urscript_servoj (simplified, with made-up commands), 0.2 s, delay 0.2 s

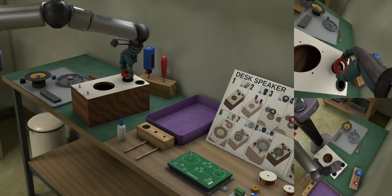R joints 50 83 54 44 -19 71 -97, 631 -232 168, 0 0 -100, 34 94 0, 51, tips 15 10 124, 24 76 125, 6 77 125, -10 43 56, -22 42 51. Torso joints 886. Base. Camera -424 -1495 821, 62 66 -43, 73 -68 1
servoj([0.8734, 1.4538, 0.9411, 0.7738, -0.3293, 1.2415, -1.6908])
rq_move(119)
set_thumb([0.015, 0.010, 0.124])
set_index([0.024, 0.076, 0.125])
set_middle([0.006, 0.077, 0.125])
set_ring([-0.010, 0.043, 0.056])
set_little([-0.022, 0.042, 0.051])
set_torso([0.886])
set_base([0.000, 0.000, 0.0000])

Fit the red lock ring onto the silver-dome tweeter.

servoj([0.8713, 1.4585, 0.9401, 0.7693, -0.3292, 1.2415, -1.6935])
rq_move(159)
set_thumb([0.015, 0.026, 0.123])
set_index([0.023, 0.069, 0.124])
set_middle([0.006, 0.069, 0.124])
set_little([-0.021, 0.041, 0.051])
